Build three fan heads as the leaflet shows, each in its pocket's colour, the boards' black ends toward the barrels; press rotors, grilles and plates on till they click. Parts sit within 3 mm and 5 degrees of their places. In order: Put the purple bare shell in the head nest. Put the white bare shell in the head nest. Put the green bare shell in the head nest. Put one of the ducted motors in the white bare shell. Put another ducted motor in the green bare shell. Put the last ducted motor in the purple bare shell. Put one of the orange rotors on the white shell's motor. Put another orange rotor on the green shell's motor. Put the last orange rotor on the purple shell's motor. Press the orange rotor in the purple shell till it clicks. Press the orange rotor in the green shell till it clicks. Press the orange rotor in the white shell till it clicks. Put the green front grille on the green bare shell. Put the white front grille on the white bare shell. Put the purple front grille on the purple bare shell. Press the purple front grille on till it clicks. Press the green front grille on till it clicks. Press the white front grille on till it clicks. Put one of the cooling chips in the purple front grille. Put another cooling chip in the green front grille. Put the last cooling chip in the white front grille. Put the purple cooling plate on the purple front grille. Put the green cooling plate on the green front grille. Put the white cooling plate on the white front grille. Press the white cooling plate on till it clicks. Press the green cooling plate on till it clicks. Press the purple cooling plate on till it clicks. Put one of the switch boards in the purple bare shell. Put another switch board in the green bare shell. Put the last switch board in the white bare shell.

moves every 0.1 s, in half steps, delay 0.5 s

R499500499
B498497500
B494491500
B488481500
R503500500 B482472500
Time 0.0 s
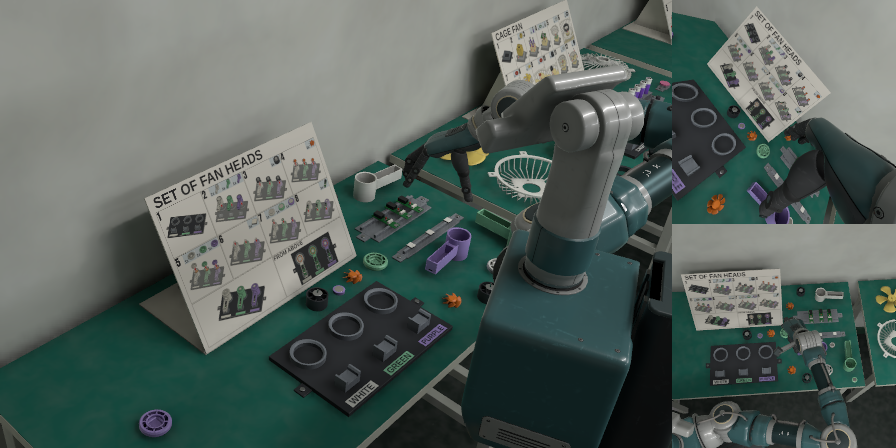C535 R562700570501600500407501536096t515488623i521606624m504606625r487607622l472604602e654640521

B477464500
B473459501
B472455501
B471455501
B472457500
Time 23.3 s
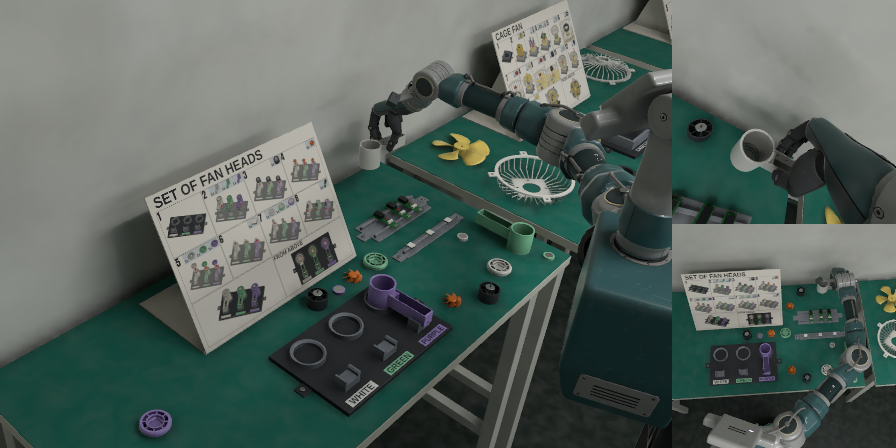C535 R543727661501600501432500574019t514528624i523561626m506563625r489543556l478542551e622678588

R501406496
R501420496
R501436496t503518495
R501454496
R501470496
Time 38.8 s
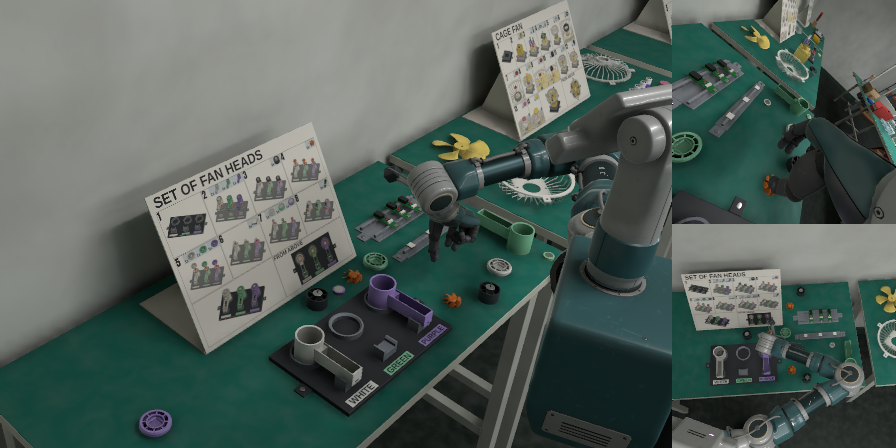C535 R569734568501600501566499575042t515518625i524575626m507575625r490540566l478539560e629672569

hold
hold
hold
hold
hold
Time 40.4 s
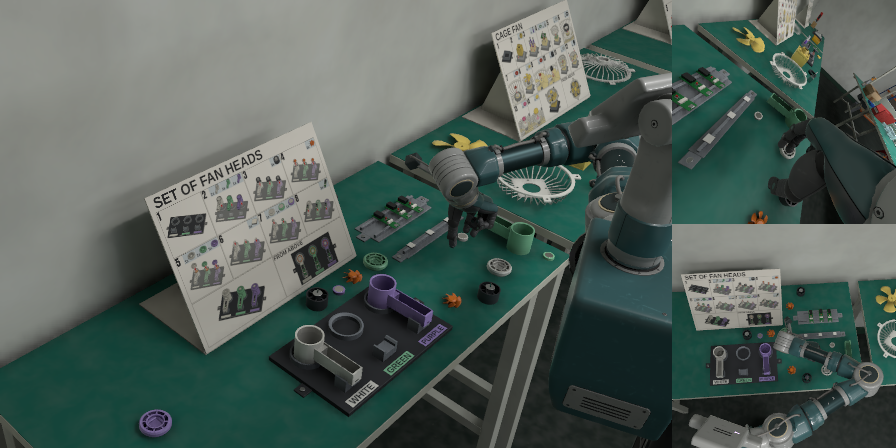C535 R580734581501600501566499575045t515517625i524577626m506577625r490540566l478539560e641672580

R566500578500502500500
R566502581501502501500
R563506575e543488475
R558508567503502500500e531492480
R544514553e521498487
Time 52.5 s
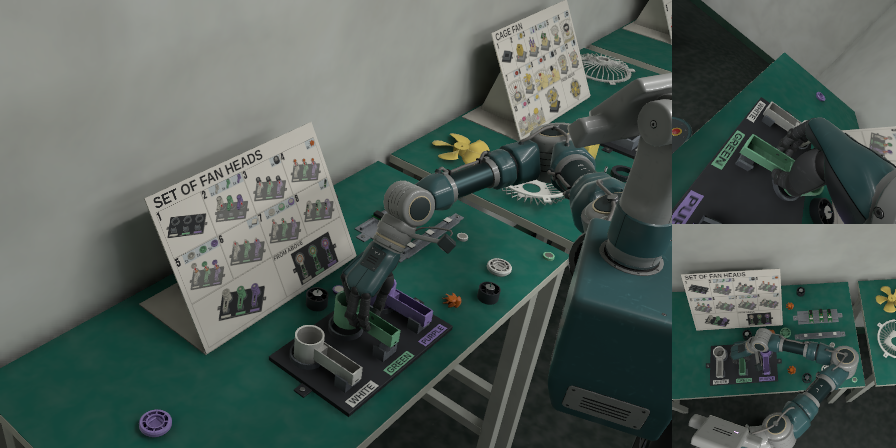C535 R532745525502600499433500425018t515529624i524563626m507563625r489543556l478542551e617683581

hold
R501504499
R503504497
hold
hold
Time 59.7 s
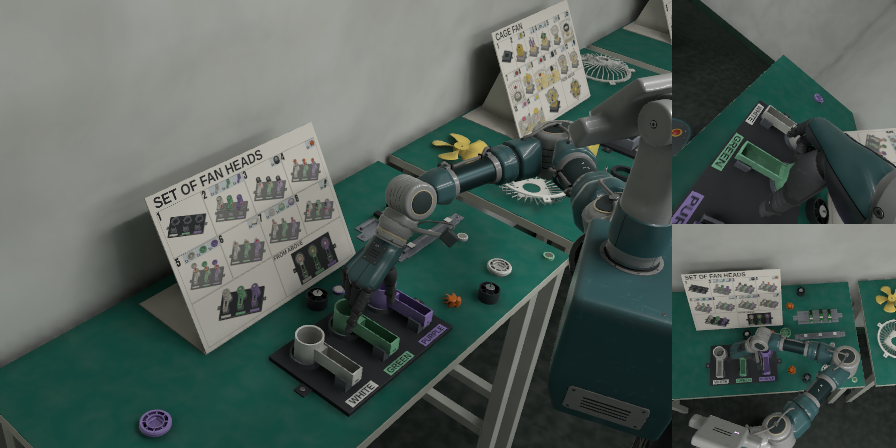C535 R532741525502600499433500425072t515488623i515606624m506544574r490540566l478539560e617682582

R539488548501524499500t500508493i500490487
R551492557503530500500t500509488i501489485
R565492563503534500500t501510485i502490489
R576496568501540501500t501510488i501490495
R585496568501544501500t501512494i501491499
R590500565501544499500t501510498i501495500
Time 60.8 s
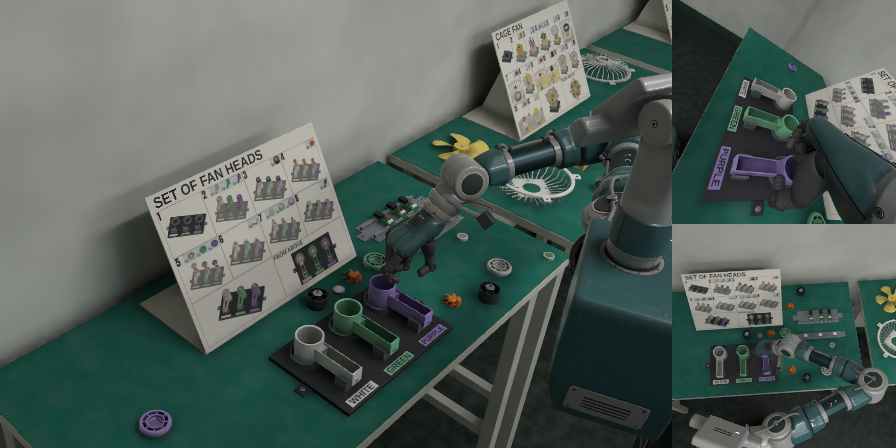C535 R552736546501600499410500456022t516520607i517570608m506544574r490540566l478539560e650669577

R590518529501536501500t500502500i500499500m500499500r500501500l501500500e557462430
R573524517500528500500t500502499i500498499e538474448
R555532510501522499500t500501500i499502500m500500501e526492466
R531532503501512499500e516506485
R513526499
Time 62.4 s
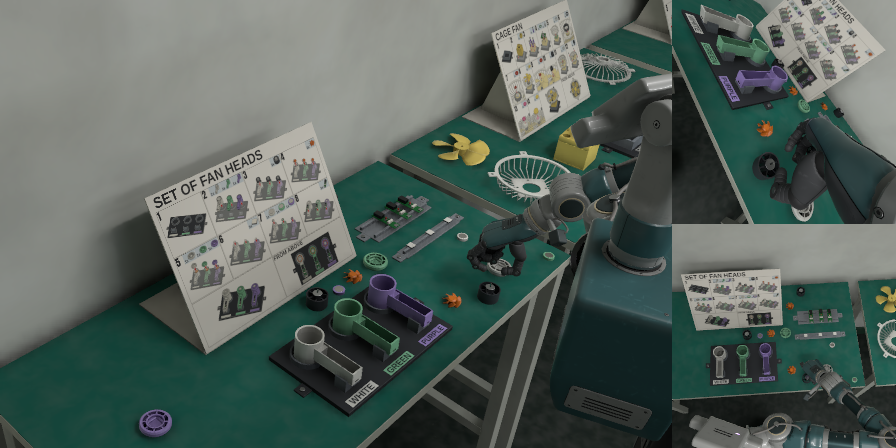C535 R596746565500600501402500518014t517526606i517568607m506543575r490541566l479539560e686651547

R500528497
R500520497
R497514497
hold
hold
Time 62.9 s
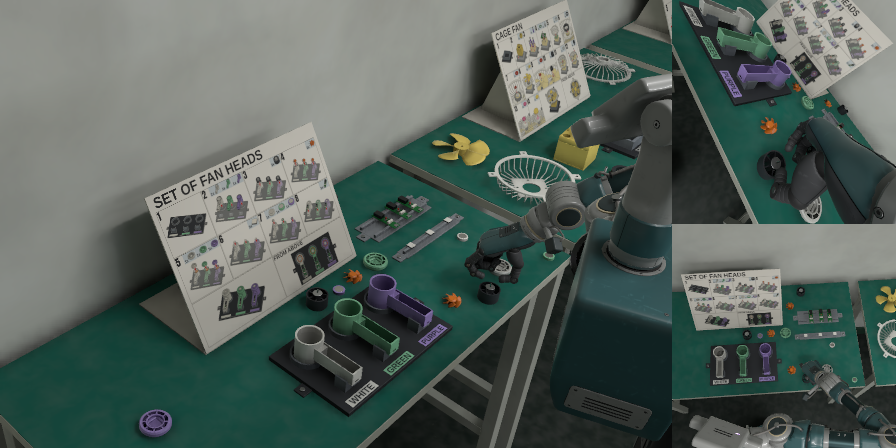C535 R595751565501600500402501519014t517526606i517568607m506543575r490541566l479539560e685655549

R500500497
hold
hold
hold
R497500497
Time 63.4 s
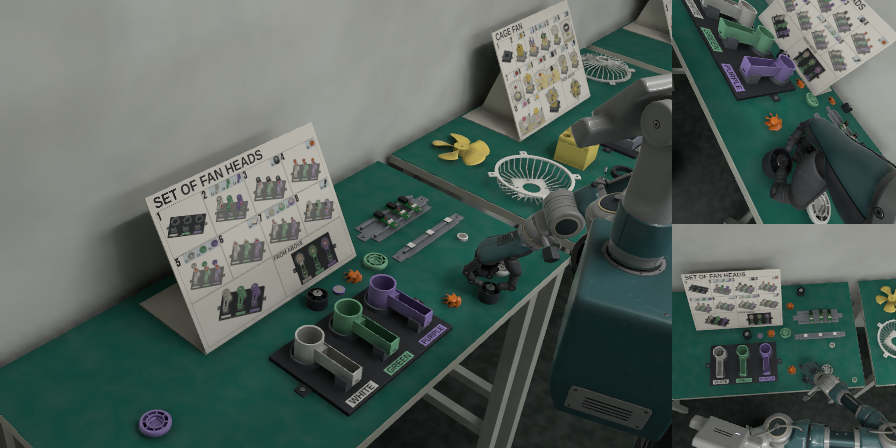C535 R595755565501600500402501519014t517526606i517568607m506543575r490541566l479539560e685659551

R496500499
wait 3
Rt500502500i500498500
Rt501505500i501495500
hold
Rt500503500i500495500
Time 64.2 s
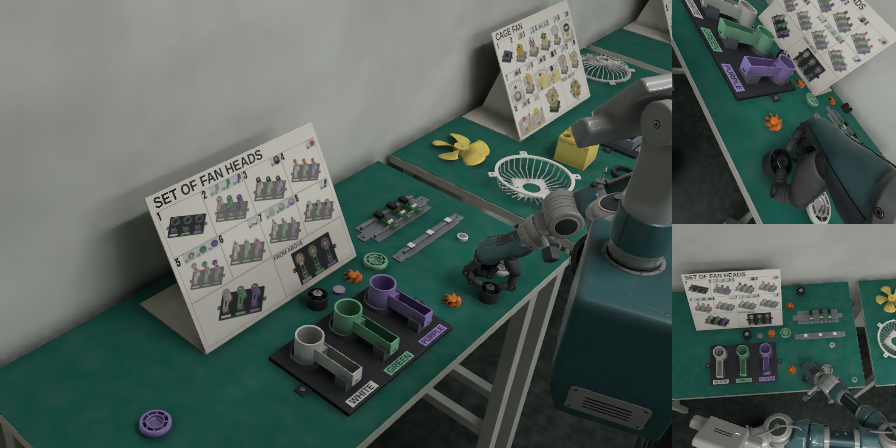C535 R595755565501600500402501519014t517526606i517568607m506543575r490541566l479539560e685659551

Rt500502500i500495500
hold
Rt500498500i501495500
Rt500500499i500498499m500500499r500500499l500500499
Rt500503498i500497498m500500497r500500497l500500498
Ri500499498m500500497l500500497
Rt500505499i500497499m500500497r500500497
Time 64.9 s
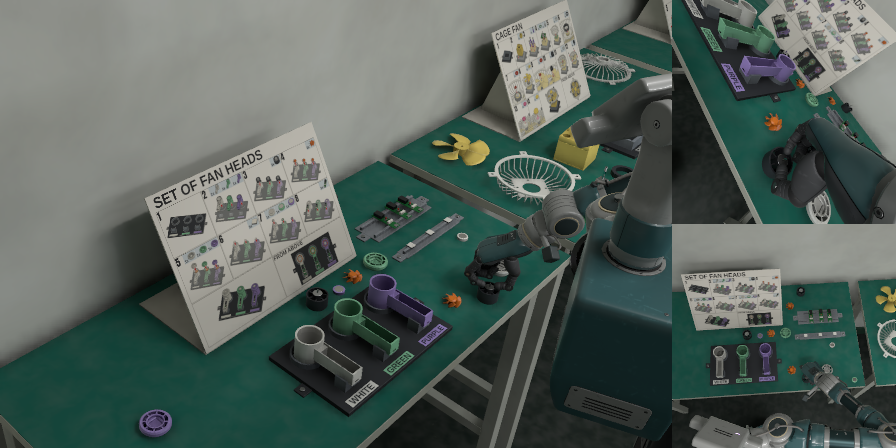C535 R595755565501600500402501519007t518531606i518562608m506543574r490541566l479539560e685659551

R497494497t500503499i501496499m500500497r500500497l501501497
R496486499m500500497r500500497
R490474499t500503498m500500497r500500497l500501498
R482466501
R466464503m500500497r500501498l500501498e491496511
R450464504e484512521
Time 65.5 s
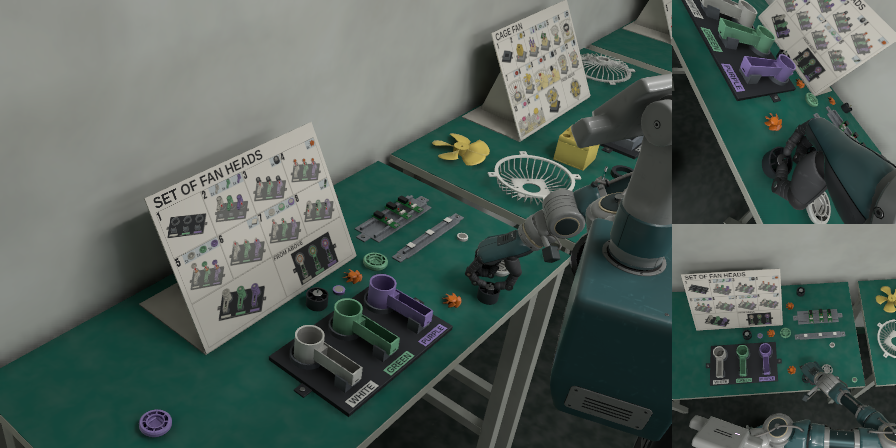C535 R595755565501600500402500519005t518532606i518560607m506543571r490541563l479539557e685659551

R434464501e470524535
R422466498m500501499r499501499e463530545
R407468491e447538558
R400468484
R394468475500500500500
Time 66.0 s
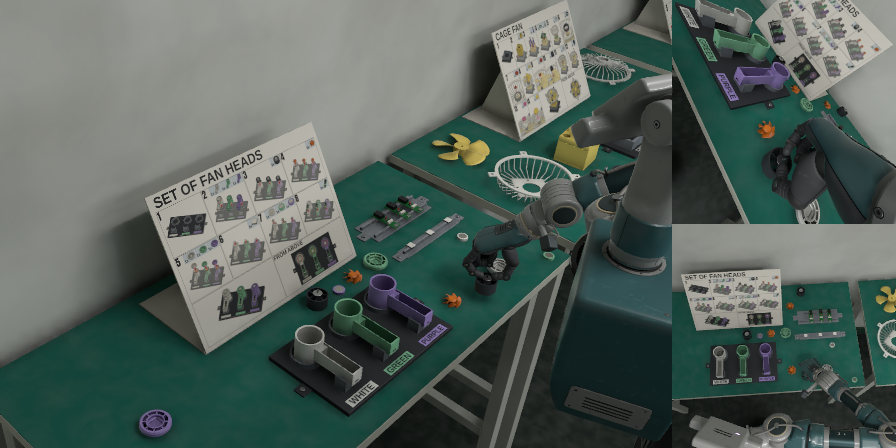C535 R592748565501600500402501519005t518532607i518560608m506543567r490541559l479540554e684656551

R393470468
R393472460
R396474454
R398474449
R401474443
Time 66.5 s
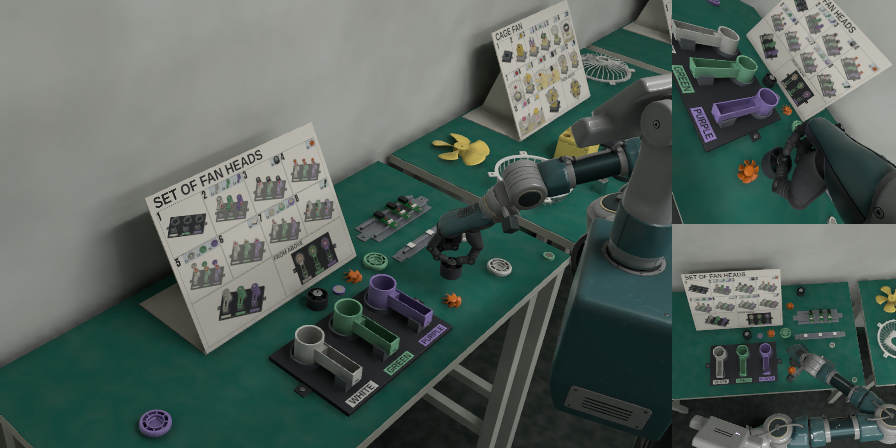C535 R571740565501600500402501519005t518532607i518560608m506544565r490542558l479541553e672664564

R406478436
R410480429e378510516
R413482423499500501500e376504505
R417484419
R424490415
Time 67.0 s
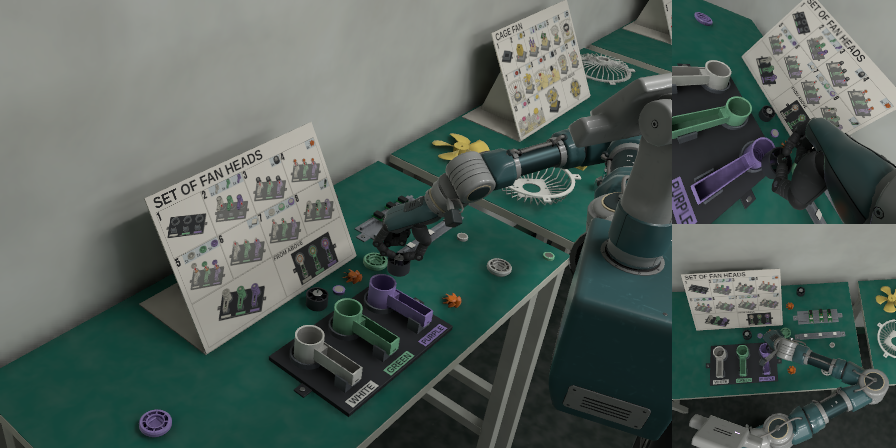C535 R544733555501600500402501519005t518532607i518560608m506544565r490542558l479541553e644671579

R430494409
R442506408
R454516414e404510466
R471530433500500500500
R483536452
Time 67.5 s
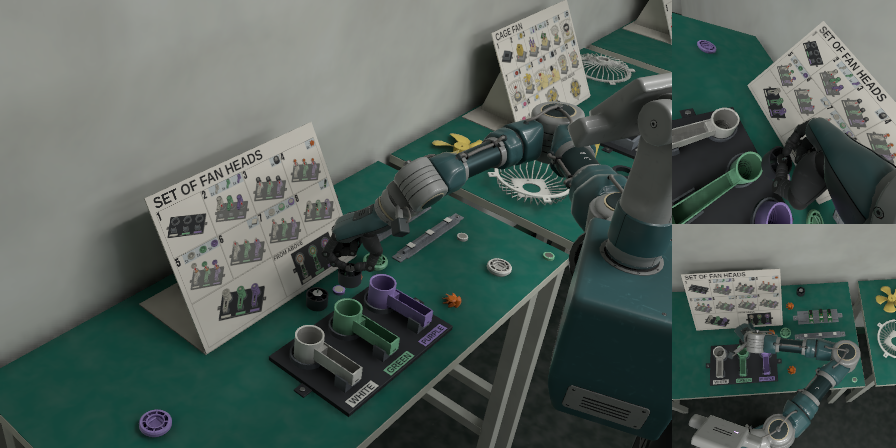C535 R520728538501600500402501519005t518532607i518560608m506544565r490542558l479541553e611673582

R494534472
R500526486
R501514496
hold
hold
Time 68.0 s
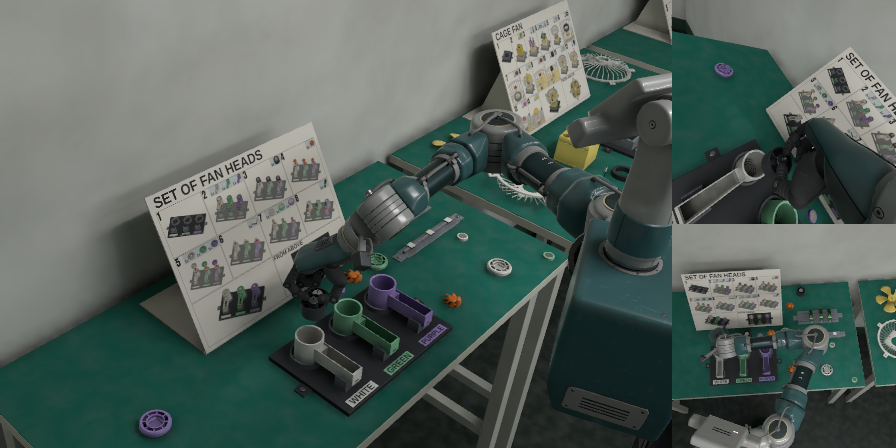C535 R505731517501600500402501519005t518532607i518560608m506544565r490542558l479541553e585676575

hold
hold
hold
hold
R503498497
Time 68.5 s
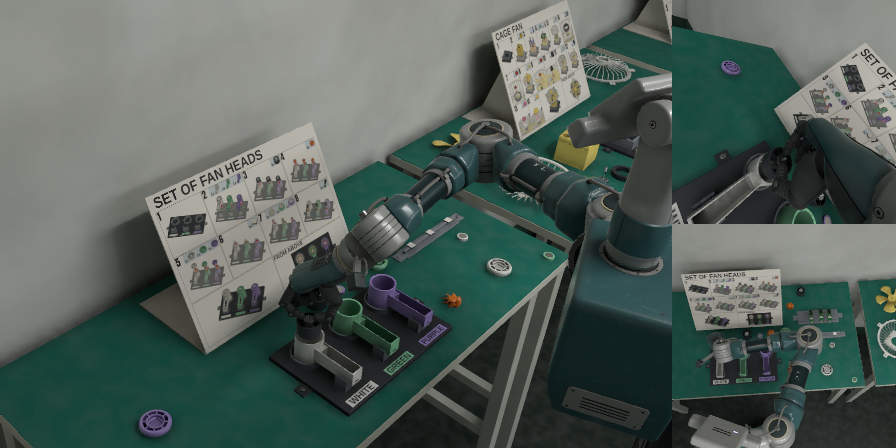C535 R505737514501600500402501519005t518532607i518560608m506544565r490542558l479541553e582680573

hold
R501498499
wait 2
R503500500501500501500
R503502500503500506500
R504510501504500507500
R504518501503500508500
R503526500t501502499i501495497
R503532497
R500530497
R501528496
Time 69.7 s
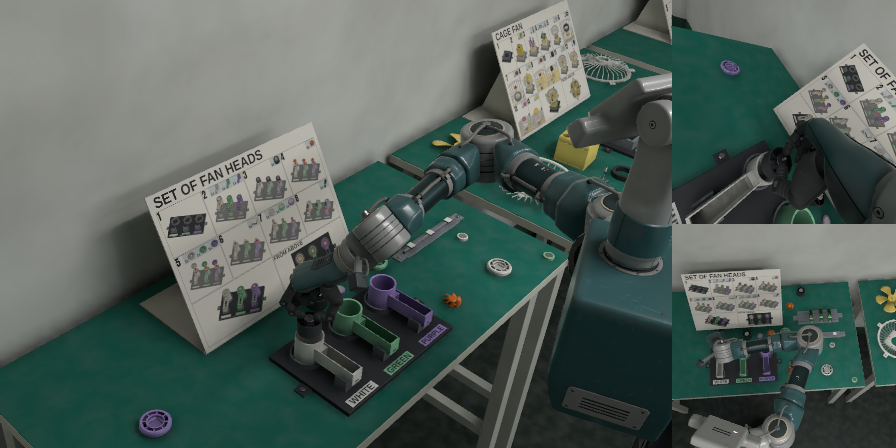C535 R505737514500600501402500519005t518532607i518560608m506544565r490542558l479541553e582680573

R500520497501500501500
R500514497
R501506499
hold
R501502499
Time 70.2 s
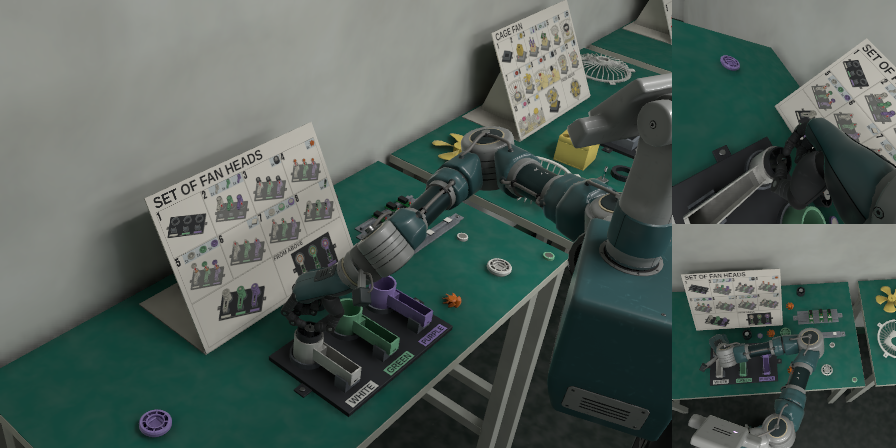C535 R505744514496600502402495519006t519532607i519560608m506544565r490542558l479541553e584684573

hold
Ri500497499
Rt500501500i500499500
Rt500499500i500501500
Rt500498500
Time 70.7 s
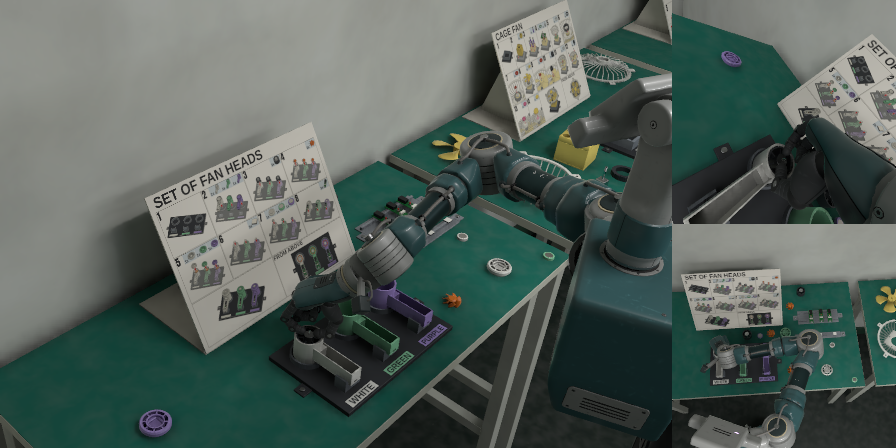C535 R505747514495600502402495518005t519532607i519560608m506544565r490542558l479541553e584686573

Rt500497501i500502500
Rt500496501i500503500
Rt499493502i499506500m500500502r500500501l500500501
Rt499493502m500499505r500499504l500499504
Rt499494501i499504500m500500506r500499504
Rt499495500i499502500m500500506r500500504l500500503
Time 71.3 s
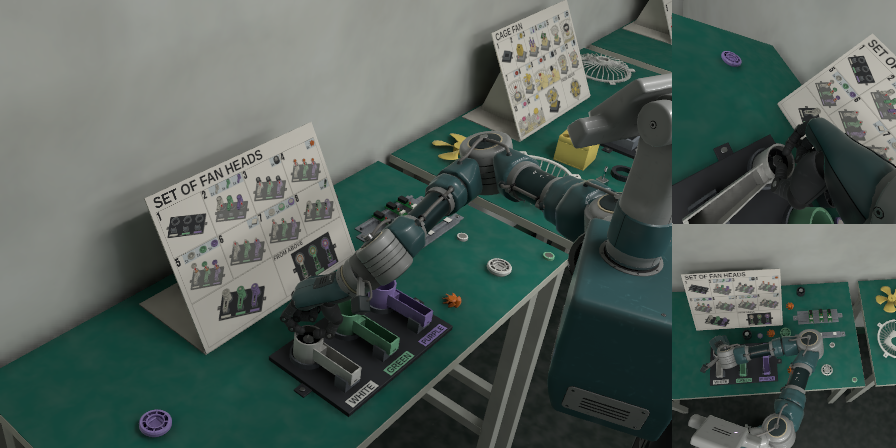C535 R505747514495600502402495518006t519531606i519561608m506544565r490542558l479541553e584686573

R503502497m500500504r500500502l500500502
R501494499t499497500m500500503r500500502
R503486503t499498500i500499499r500499503l501499502
R503480520500500500500t500503499i501496498m500499500r500499502l501499501e517480511
R504480538t501507499i501494498m500500497r500500498l501500499e527474516
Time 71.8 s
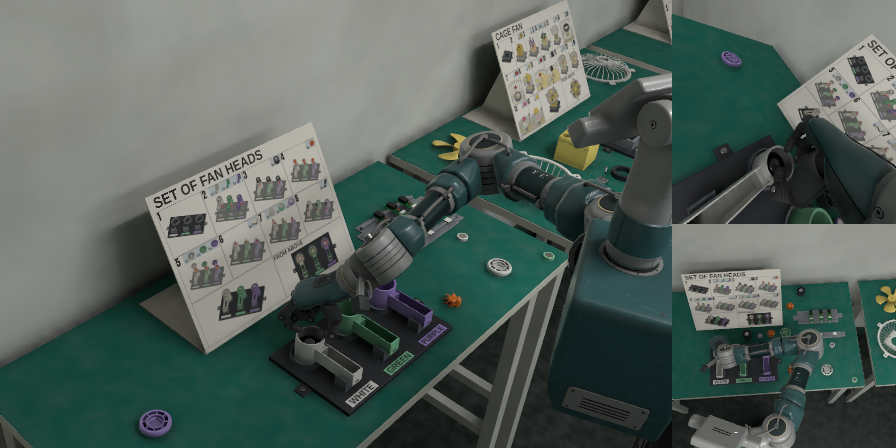C535 R505746514495600502402495518014t518526607i518567608m506544568r490541561l478540555e584686573

R505484557500500497500t501501501i500501501m500500501r500500501l500500501
R505486571t500500501
R505486588500500497500m500500502
R507488598499500496500
R508494599
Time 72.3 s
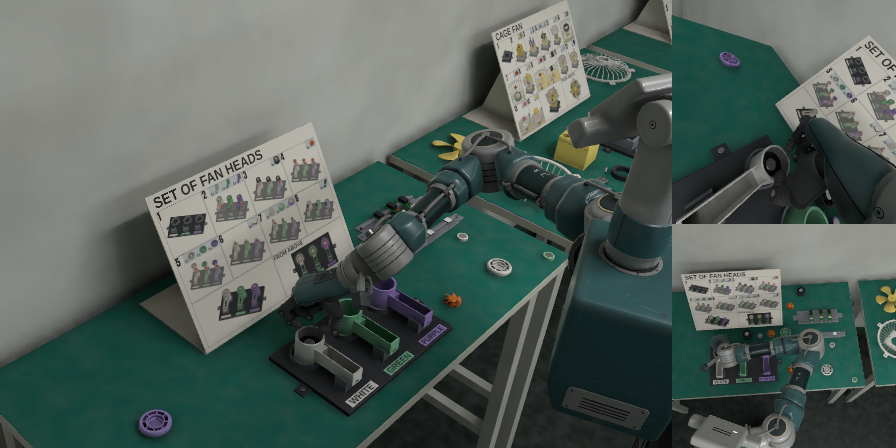C535 R505744516495600502402495518016t517523606i517567607m506544574r490540565l479539559e585684574

R508504591e552484513
R507520569499500499500
R504532547
R503534523
R501524507
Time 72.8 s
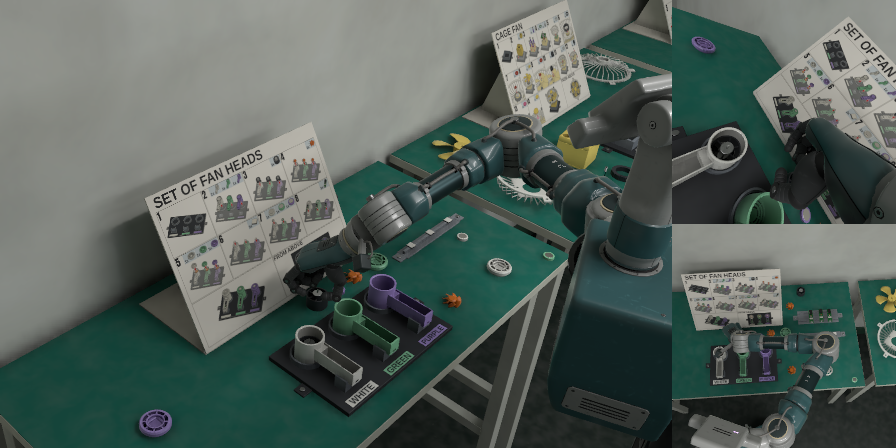C535 R507741536498600502402498519014t517526607i517567608m506543574r490540566l478539560e598679579

R501512499
hold
hold
R501508496501500499500
R503518494
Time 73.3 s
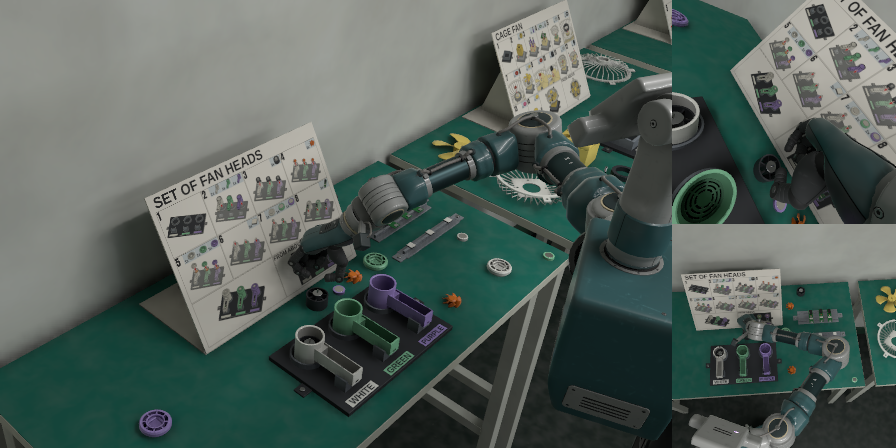C535 R508746553500600500402500518014t517526607i517567608m506543574r490540566l478539560e606678581

R504526496
R503528497
R501522499
R500516497
hold
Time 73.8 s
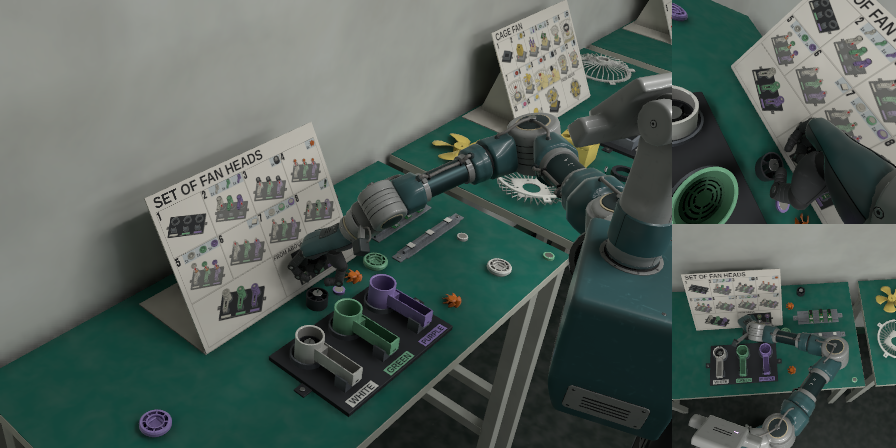C535 R508749552500600501402500518014t517526607i517567608m506543574r490540566l478539560e606679581

hold
R501498499
hold
Rt500503500i500497500
Rt500505500i500495500
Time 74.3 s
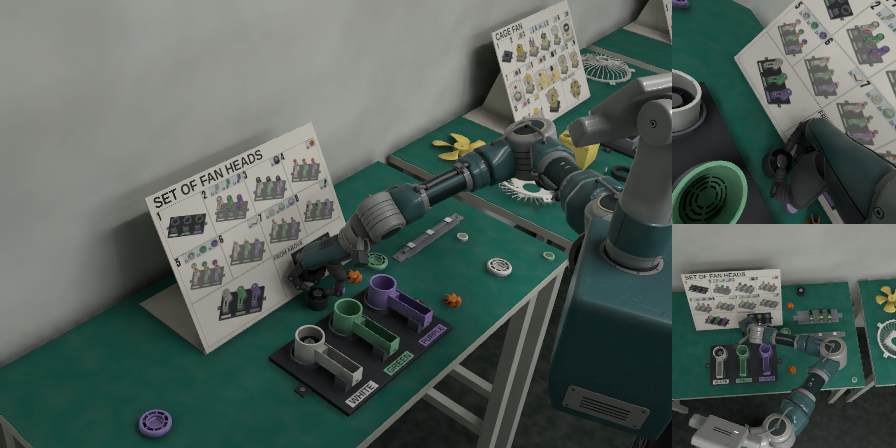C535 R508755552501600501402500518014t517526607i517567608m506543574r490540566l478539560e605682580

Ri500495500
Ri501495500
Rt501502500i501495500
Rt500497500i501495500
Rt500499499i500499499
Rt500502498i500498498m500500499r500500498l501500499
Rt500504498i500497498m500500497r500500497l501500497
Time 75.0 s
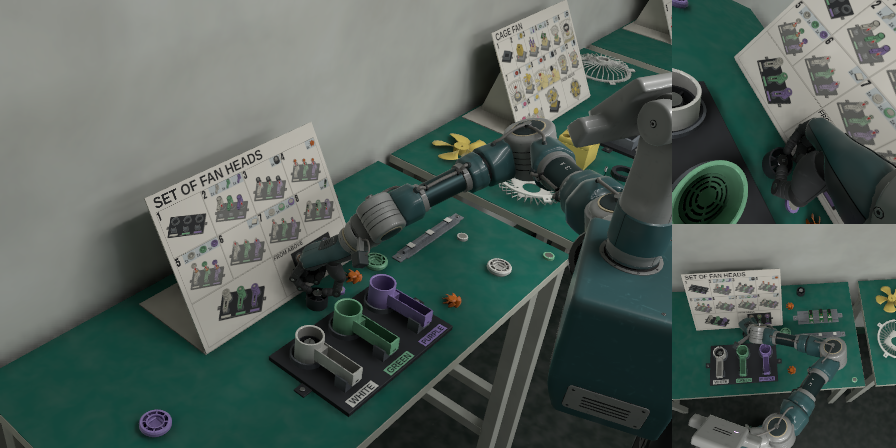C535 R508755552501600501402500518008t517530607i518563608m506543574r490540566l478539560e605682580

R500492497t501504499r500500497
R500484497m500500497r500500497l501500497
R500470497i501495498m500500497r500500497
R503460497t499502498m500500497r500500497l500500498
R506448494m500500497r500500497l500500498
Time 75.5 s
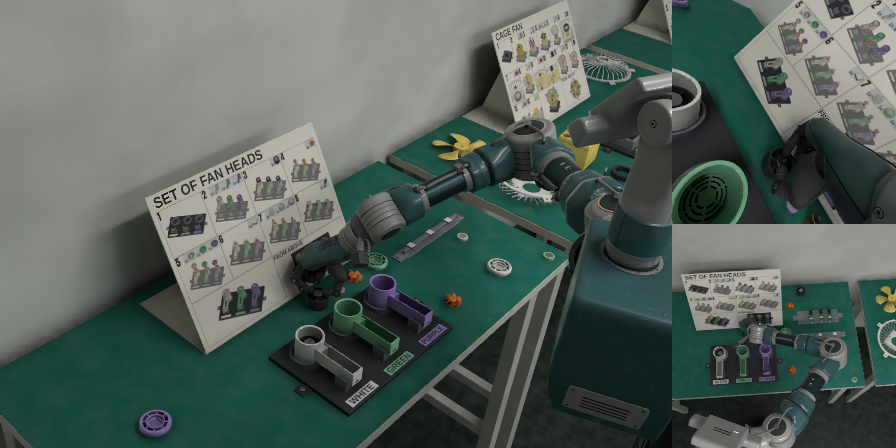C535 R508755552501600501402500518006t517530606i518559607m506543574r490540566l478539560e605682580

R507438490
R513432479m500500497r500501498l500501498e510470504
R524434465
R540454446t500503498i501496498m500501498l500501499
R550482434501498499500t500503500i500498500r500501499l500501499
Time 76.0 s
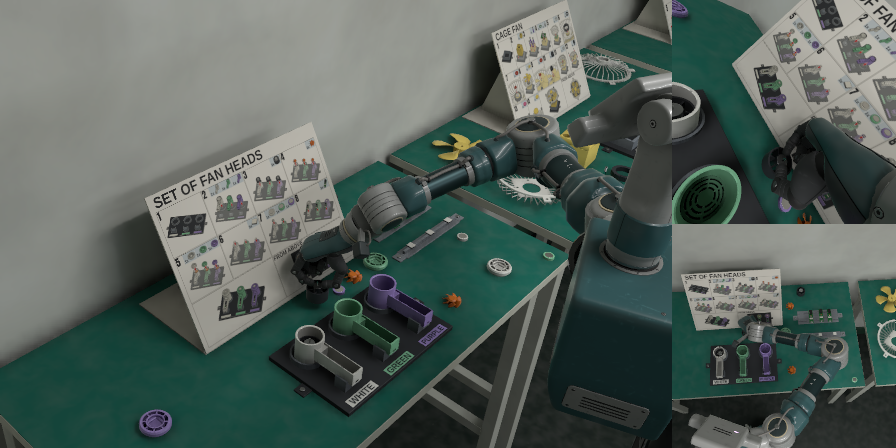C535 R509749552500600501402500518005t518531607i518560608m506544568r490540561l479539555e606680581

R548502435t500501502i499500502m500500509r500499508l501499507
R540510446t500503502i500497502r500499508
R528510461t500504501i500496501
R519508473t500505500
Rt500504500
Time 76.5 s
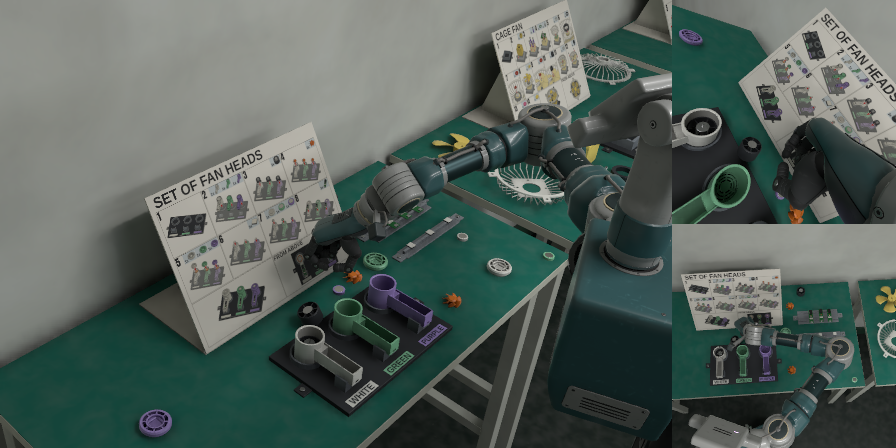C535 R514735544500600501402500519000t517534605i519555606m506544565r490541558l478541553e609674582

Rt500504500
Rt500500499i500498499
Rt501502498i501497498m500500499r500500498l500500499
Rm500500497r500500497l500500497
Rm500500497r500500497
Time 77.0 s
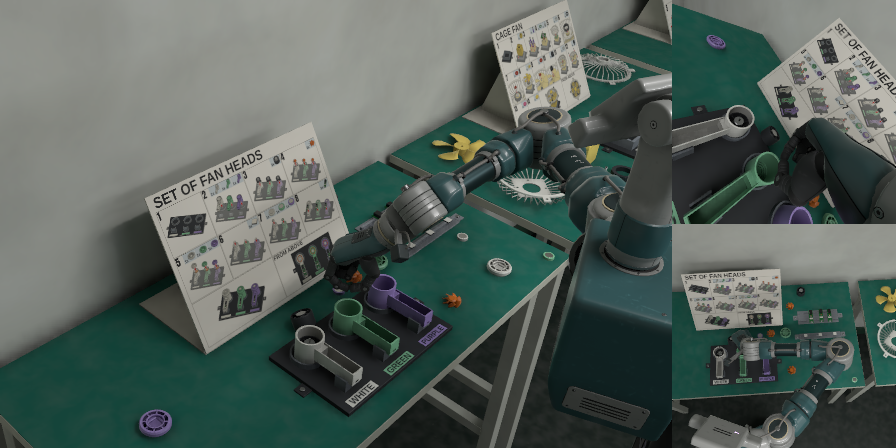C535 R522736534500600502402500518000t517538607i519552608m507544574r490540566l479539559e610676582

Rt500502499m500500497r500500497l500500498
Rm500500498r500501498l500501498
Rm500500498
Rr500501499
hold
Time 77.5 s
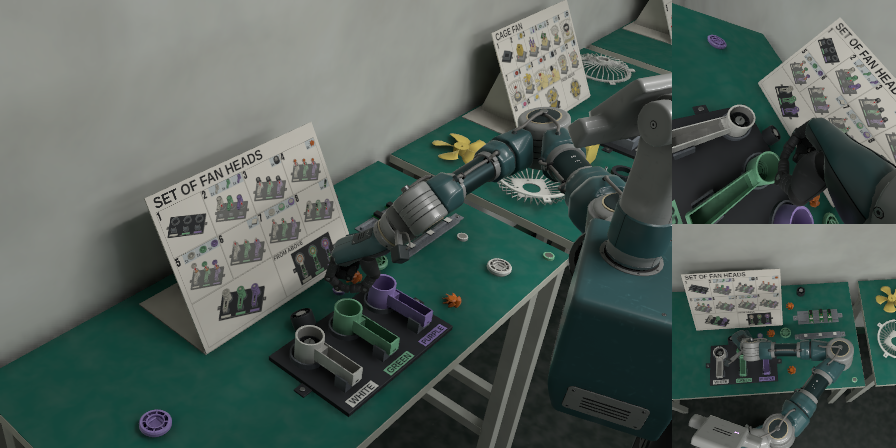C535 R522737534501600501402500518000t518540606i520551608m507544572r490540564l479539557e610676582

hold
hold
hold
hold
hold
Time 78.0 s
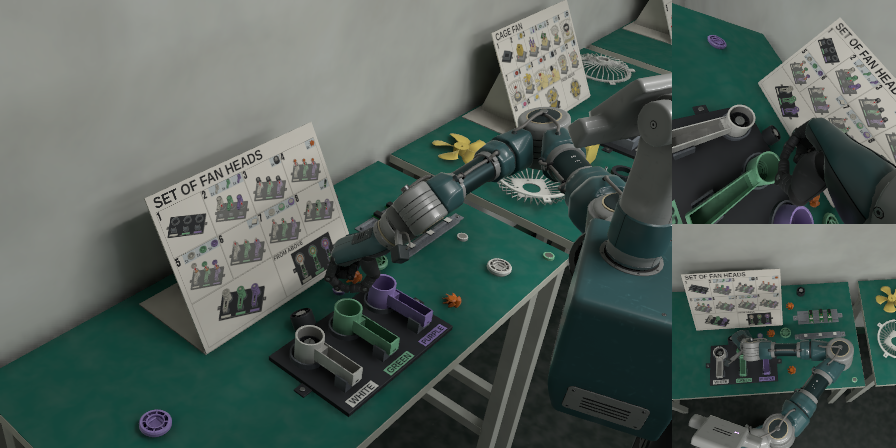C535 R522737534501600501402500518000t518540606i520551608m507544569r490541561l479540555e610676582

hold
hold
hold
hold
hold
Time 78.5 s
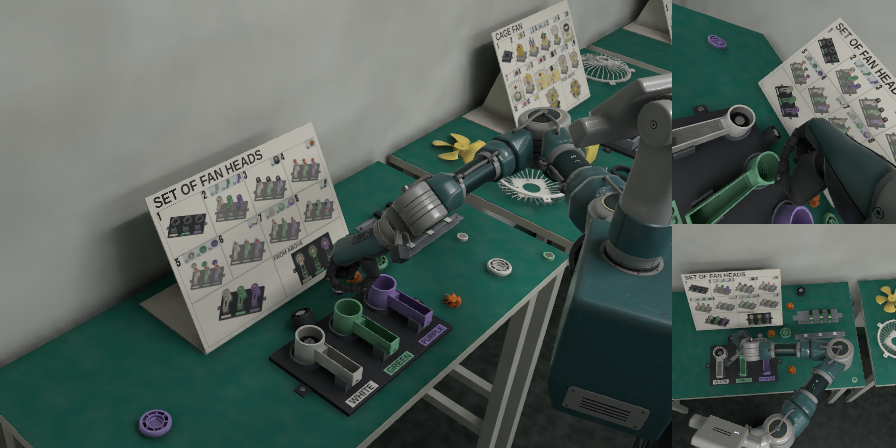C535 R522737534501600501402500518000t518540606i520551608m507544568r490541561l479540555e610676582

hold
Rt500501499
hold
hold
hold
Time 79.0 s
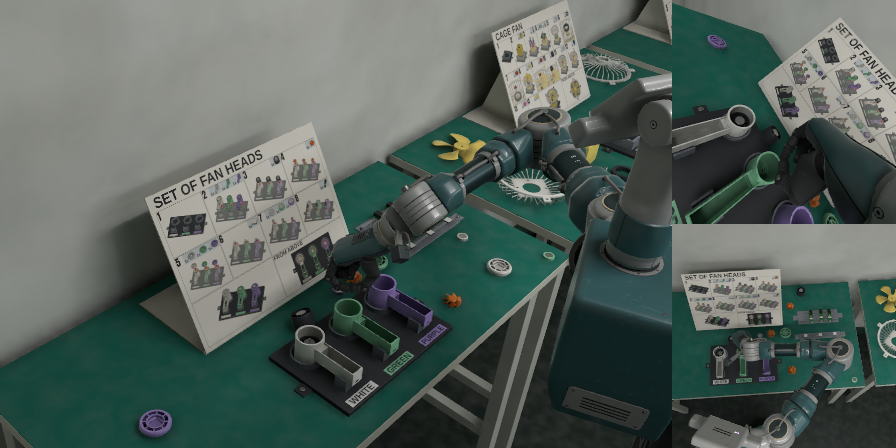C535 R522737534501600501402500518000t518540606i520551608m507544568r490541561l479540555e610676582

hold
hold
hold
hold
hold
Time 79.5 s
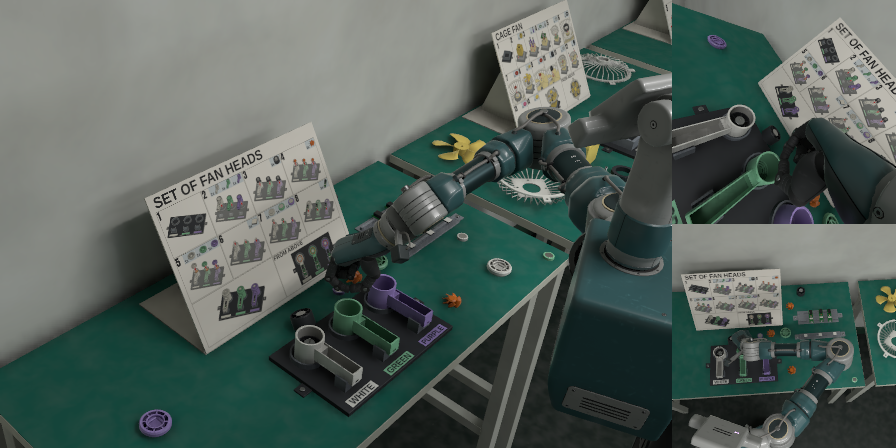C535 R522737534501600501402500518000t517539606i520551608m507544568r490541561l479540555e610676582

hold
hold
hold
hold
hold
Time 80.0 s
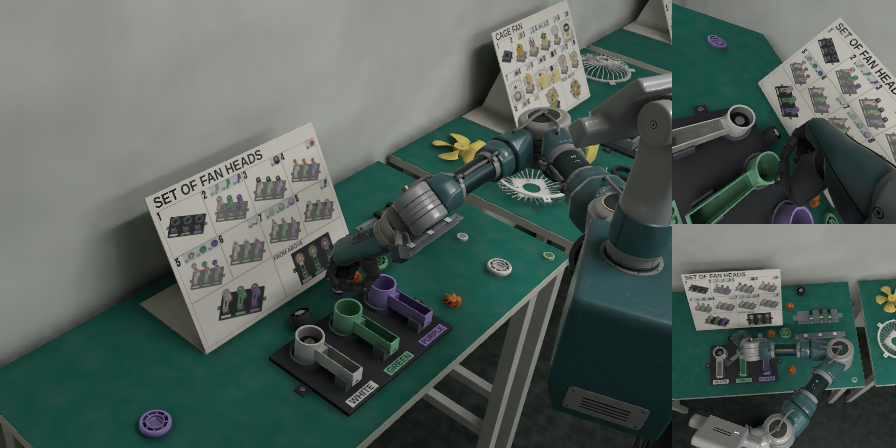C535 R522737534501600501402500518000t517539606i520551608m507544568r490541561l479540555e610676582

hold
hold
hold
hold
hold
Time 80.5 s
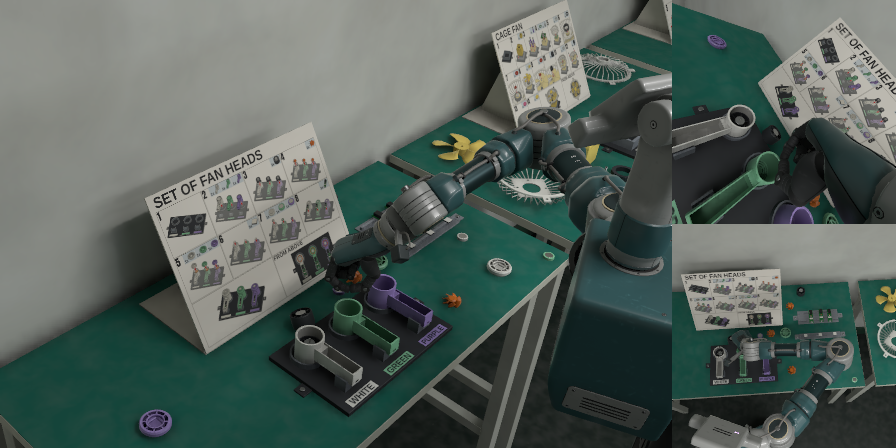C535 R522737534501600501402500518000t517539606i520551608m507544568r490541561l479540555e610676582

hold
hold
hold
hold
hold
